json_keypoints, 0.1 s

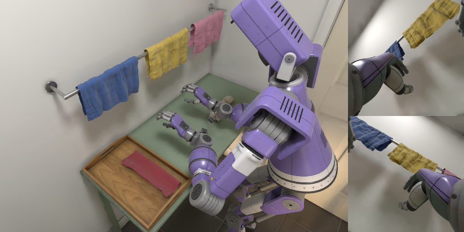R 503 -110 201, 94 0 -34, 34 0 94, 38, tips 15 20 124, 21 73 125, 4 73 125, -12 74 121. L 502 105 200, 94 0 -34, -34 0 -94, 38, tips 15 -21 125, 21 -73 125, 4 -73 125, -12 -74 121. Base. Camera 31 776 972, 39 -63 -68, -86 -51 -2
{"right": {"points": [389.9, -109.5, 242.1, 492.8, -109.4, 173.9, 512.5, -109.6, 228.1], "thumb": [14.9, 20.5, 124.3], "index": [21.0, 73.2, 125.2], "middle": [4.0, 73.1, 125.4], "ring": [-12.4, 74.1, 121.5]}, "left": {"points": [389.6, 105.3, 241.3, 492.5, 105.3, 173.2, 512.2, 105.4, 227.6], "thumb": [15.3, -20.6, 124.6], "index": [21.1, -73.4, 125.1], "middle": [4.0, -73.4, 125.4], "ring": [-12.4, -74.0, 121.4]}, "base": [0.0, 0.0, 0.000]}

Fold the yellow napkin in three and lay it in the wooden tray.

{"right": {"points": [389.7, -109.7, 242.1, 492.6, -109.8, 173.9, 512.4, -110.0, 228.3], "thumb": [15.0, 20.3, 124.3]}, "left": {"points": [389.2, 105.1, 241.6, 492.1, 104.9, 173.4, 511.9, 105.0, 227.8], "thumb": [15.4, -20.6, 124.6], "ring": [-12.3, -73.4, 121.3]}, "base": [2.6, 5.9, -0.088]}
